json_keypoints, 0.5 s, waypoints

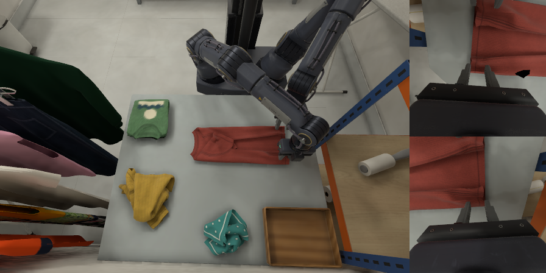R 548 143 47, 0 0 -100, -1 100 0, 32. L 416 145 46, 20 0 -98, 1 -100 0, 33. Base. Camera 830 -150 817, -42 -3 -91, -3 100 -2
{"right": {"points": [548.8, 143.0, 166.8, 548.7, 116.8, 46.8, 548.2, 169.1, 46.8]}, "left": {"points": [391.6, 144.1, 163.4, 416.2, 118.3, 45.9, 415.5, 170.9, 46.0]}, "base": [0.0, 0.0, 0.000]}

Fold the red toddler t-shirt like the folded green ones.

{"right": {"points": [541.8, 138.8, 149.0, 541.7, 112.6, 29.0, 541.1, 164.9, 29.0]}, "left": {"points": [390.6, 140.5, 145.8, 415.0, 114.7, 28.2, 414.4, 167.3, 28.3]}}
